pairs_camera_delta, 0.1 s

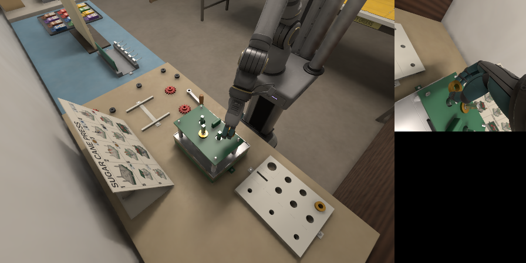R 107 2 583, 0 55 84, -48 73 -48, 26, tips 12 17 104, 17 56 105, 3 56 105. Base. Camera 718, -1 -55 -83

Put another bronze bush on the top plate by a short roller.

position x=-28 y=-14 z=+18 rotation rx=+0.1 ry=+1.2 rz=+1.0 grip=-15 thumb thumb_x=+1 thumb_y=+16 thumb_z=-4 index index_x=+0 index_y=-9 index_z=-3 middle middle_x=+0 middle_y=-5 middle_z=-2 | base forward=+0 left=+0 turn_left=+0.0
